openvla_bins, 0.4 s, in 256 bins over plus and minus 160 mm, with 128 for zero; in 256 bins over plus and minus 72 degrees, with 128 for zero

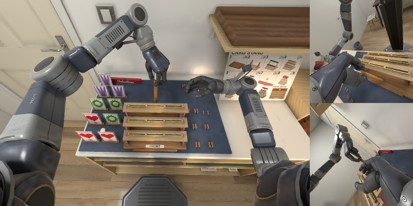R 154 -46 533, -78 51 -36, -63 -63 46, 36, tips 15 21 125, 21 73 126, 4 72 126, -13 73 121, -27 74 109. L 2 -91 561, 0 58 82, -70 -58 41, 9, tips 18 -34 124, 25 -57 125, 6 -60 126, -10 -43 56, -22 -42 51. Base. Head 0 54. Camera 683, 0 -58 -82

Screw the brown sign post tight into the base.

129 128 128 128 128 128 95 128 128 128 128 128 128 128 128 128 128 128 128 128 128 128 129 128 127 127 135 138 64 127 135 129 129 119 129 128 121 128 128 128 130 128 129 129 128 128 128 128 128
